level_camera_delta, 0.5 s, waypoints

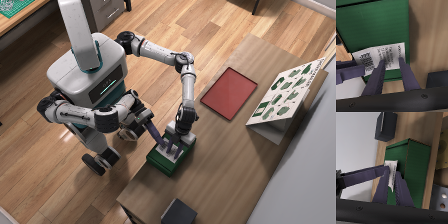R -8 1257 525, 56 39 -73, -32 92 24, 14. L 48 1260 473, -21 94 -28, 81 0 -59, 34. Base. Camera 1348, 2 88 48, 100 -2 0

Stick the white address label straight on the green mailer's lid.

R465468508510500515501 L495494504500500500501 B500500500
